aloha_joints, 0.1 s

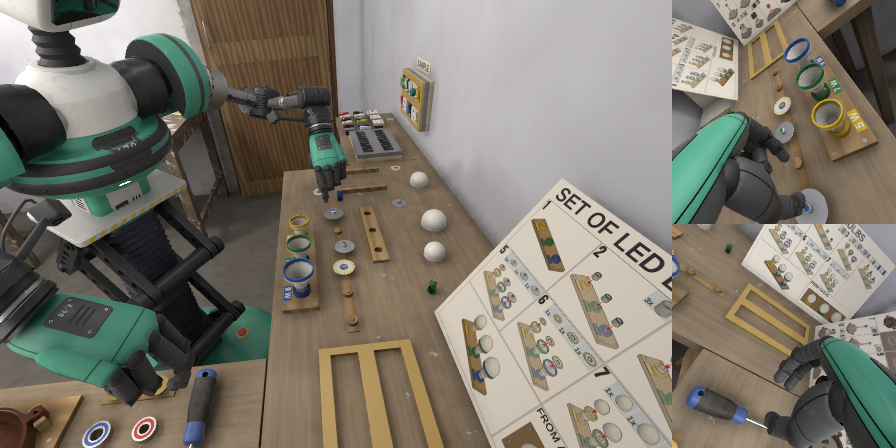R joints 31 43 -1 115 57 -91 -3, 506 -276 956, 1 1 -100, 89 45 1, 32, tips 15 23 124, 24 71 125, 6 70 125, -10 40 66, -22 39 59. L joints 14 64 -4 124 78 -70 -16, 433 240 897, 1 0 -100, -65 76 0, 23, tips 15 -19 125, 16 -70 126, 6 -43 74, -10 -40 66, -21 -39 60. Torso joints 225. Base. Camera 797 -351 1297, -40 71 -58, 89 46 -6
[0.243, 1.110, -0.078, 2.169, 1.366, -1.218, -0.281, 0.24, 0.015, -0.019, 0.125, 0.016, -0.070, 0.126, 0.006, -0.043, 0.074, -0.010, -0.040, 0.066, -0.021, -0.039, 0.060, 0.550, 0.746, -0.020, 2.012, 0.991, -1.597, -0.047, 0.33, 0.015, 0.023, 0.124, 0.024, 0.071, 0.125, 0.006, 0.070, 0.125, -0.010, 0.040, 0.066, -0.022, 0.039, 0.059, 0.225, 0.000, 0.000, 0.000]

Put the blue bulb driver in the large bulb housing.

[0.079, 1.151, 0.108, 2.043, 1.582, -1.259, -0.641, 0.16, 0.015, -0.023, 0.124, 0.016, -0.063, 0.125, 0.006, -0.043, 0.074, -0.010, -0.040, 0.066, -0.021, -0.039, 0.060, 0.552, 0.746, -0.022, 2.012, 0.990, -1.598, -0.047, 0.34, 0.015, 0.023, 0.124, 0.024, 0.071, 0.125, 0.006, 0.070, 0.126, -0.010, 0.040, 0.066, -0.021, 0.039, 0.059, 0.225, 0.000, 0.000, 0.000]
